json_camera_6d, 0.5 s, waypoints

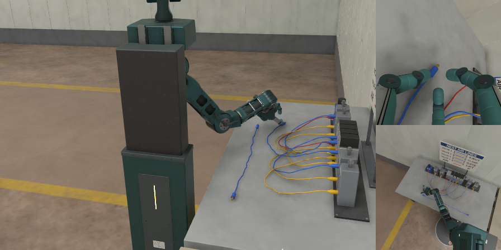R 442 -40 2068, 62 26 74, 79 -23 -57, 29, tips 0 -23 152, 20 11 153, -20 11 153. Base. Camera 874, -4 -91 -40
{"arm": {"position": [0.442, -0.040, 2.068], "rotation": [-0.022, -0.939, 0.343, 0.787, -0.228, -0.573], "gripper": 0.029, "thumb": [0.000, -0.023, 0.152], "index": [0.020, 0.011, 0.153], "middle": [-0.020, 0.011, 0.153]}, "base": [0.000, 0.000, 0.000]}

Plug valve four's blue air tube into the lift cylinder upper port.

{"arm": {"position": [0.473, -0.022, 2.100], "rotation": [-0.028, -0.939, 0.344, 0.791, -0.231, -0.567], "gripper": 0.029, "thumb": [0.000, -0.023, 0.152], "index": [0.020, 0.011, 0.152], "middle": [-0.020, 0.011, 0.153]}, "base": [0.000, 0.000, 0.000]}
